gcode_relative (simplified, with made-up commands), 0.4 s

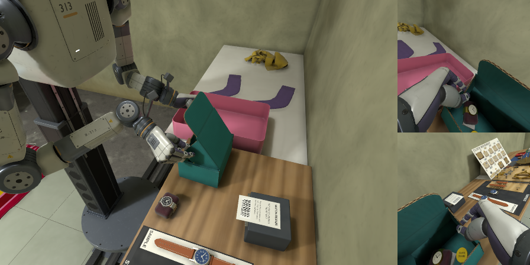R 445 -63 933, 72 40 -56, 49 -87 1, 0, tips 19 38 124, 17 52 124, 6 45 62, -10 43 56, -22 42 50. L 450 100 943, 73 -39 -56, -48 -88 -1, 0, tips 16 -39 124, 16 -55 125, 7 -45 62, -10 -43 56, -22 -42 51. Base. Camera 613 -511 1443, -23 71 -66, 95 31 1

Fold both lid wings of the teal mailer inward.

T1 G91 G1 X-6.3 Y-2.7 Z-22.3
T2 G91 G1 X-11.0 Y3.1 Z-28.1
